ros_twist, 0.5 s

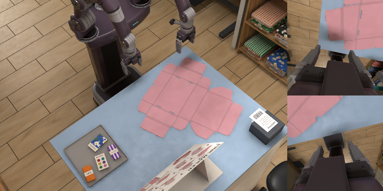R 339 -108 114, -1 2 -100, -7 -100 -2, 82. L 430 192 135, 1 -2 -100, 7 -100 2, 94. Base. Camera 1338 -719 1584, -46 31 -83, 63 77 -7

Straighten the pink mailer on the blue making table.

right_twist: {linear: {x: 0.147, y: 0.022, z: -0.031}, angular: {x: 0.34, y: 0.12, z: -0.95}}
right_gripper: {position: 0.000}
left_twist: {linear: {x: 0.166, y: -0.059, z: -0.044}, angular: {x: -0.37, y: 0.00, z: 0.94}}
left_gripper: {position: 0.000}
cmd_vel: {linear: {x: 0.000, y: 0.000}, angular: {z: 0.000}}
